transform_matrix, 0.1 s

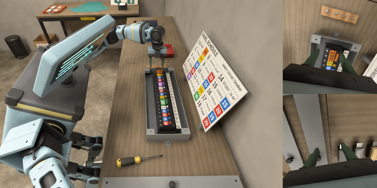R 563 -577 936, 1 0 -100, 0 -100 0, 70. L 607 307 975, 0 1 -100, 99 -14 0, 65. Base. Camera 396 -588 1565, 8 73 -68, 99 -14 -2
right matrix: 1.000 0.004 0.009 0.563 0.004 -1.000 -0.003 -0.577 0.009 0.003 -1.000 0.936; gripper: 0.070
left matrix: 0.141 0.990 -0.003 0.607 0.990 -0.141 0.011 0.307 0.010 -0.004 -1.000 0.975; gripper: 0.065
base: 0.000 0.000 0.000

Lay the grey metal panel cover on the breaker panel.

right matrix: 1.000 0.005 0.009 0.564 0.005 -1.000 -0.004 -0.576 0.009 0.004 -1.000 0.937
left matrix: 0.141 0.990 -0.003 0.607 0.990 -0.141 0.009 0.308 0.009 -0.004 -1.000 0.975
base: 0.003 0.020 -0.013
